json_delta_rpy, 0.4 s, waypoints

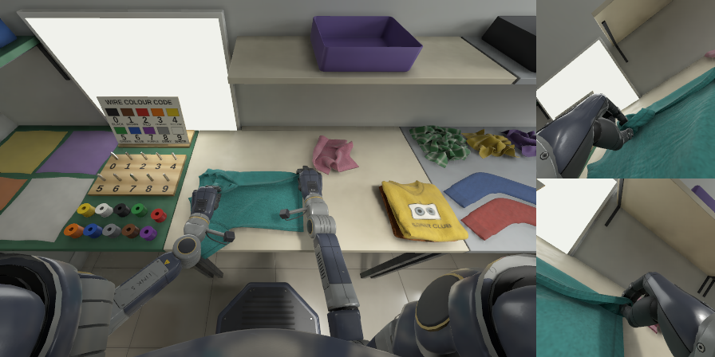R 539 -120 791, 70 8 -71, 71 0 70, 0, tips 17 47 121, 21 59 126, 4 55 124, -13 53 122, -28 54 109. L 460 177 800, 66 -9 -74, -75 0 -67, 0, tips 15 -40 123, 16 -53 125, 6 -45 63, -10 -43 56, -22 -42 51. Base. Head 0 55. Camera 104 1 1401, 57 0 -82, 0 -100 0

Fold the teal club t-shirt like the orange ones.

{"right": {"position": {"x": -0.1, "y": -0.5, "z": 0.5}, "rotation": {"roll": 0.0, "pitch": -0.4, "yaw": 0.0}, "thumb": {"thumb_x": 1.9, "thumb_y": 16.3, "thumb_z": -8.1}, "index": {"index_x": -1.1, "index_y": -16.7, "index_z": -6.4}, "middle": {"middle_x": 0.5, "middle_y": -3.4, "middle_z": -1.8}, "ring": {"ring_x": 0.0, "ring_y": 0.4, "ring_z": 0.0}, "little": {"little_x": 0.0, "little_y": -0.1, "little_z": 0.0}}, "left": {"position": {"x": -0.1, "y": 0.2, "z": -1.4}, "rotation": {"roll": 0.1, "pitch": 0.1, "yaw": 0.0}, "thumb": {"thumb_x": 2.1, "thumb_y": -11.9, "thumb_z": -4.7}, "index": {"index_x": 2.3, "index_y": 11.6, "index_z": -4.7}, "middle": {"middle_x": 0.0, "middle_y": 0.1, "middle_z": -0.2}, "ring": {"ring_x": -0.2, "ring_y": 0.3, "ring_z": 0.1}, "little": {"little_x": 0.4, "little_y": 0.1, "little_z": 0.0}}, "base": {"forward": -0.1, "left": 0.1, "turn_left": 0.0}}
